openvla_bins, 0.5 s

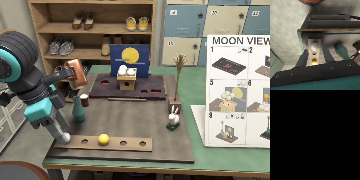R -187 108 543, 29 78 55, -19 -52 83, 47. Camera 433, 0 -85 -53

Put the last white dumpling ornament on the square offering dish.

129 132 130 128 127 129 108
